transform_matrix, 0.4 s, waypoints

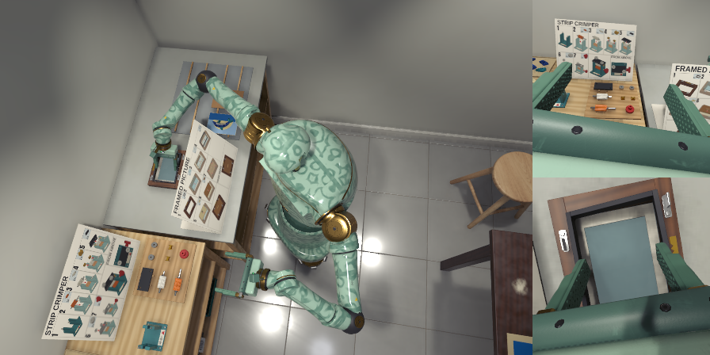R 475 -493 47, 39 28 -88, 72 -69 10, 79. L 494 137 396, 67 -72 -19, -74 -65 -14, 110. Base. Camera 384 374 1659, -14 -31 -94, -81 59 -7
right matrix: 0.577 0.716 0.394 0.475 0.667 -0.691 0.278 -0.493 0.471 0.102 -0.876 0.047; gripper: 0.079
left matrix: 0.021 -0.743 0.669 0.494 -0.236 -0.654 -0.719 0.137 0.972 -0.142 -0.189 0.396; gripper: 0.110
base: 0.000 0.000 0.000

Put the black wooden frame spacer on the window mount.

right matrix: 0.579 0.715 0.392 0.474 0.644 -0.696 0.317 -0.493 0.499 0.069 -0.864 0.035; gripper: 0.082
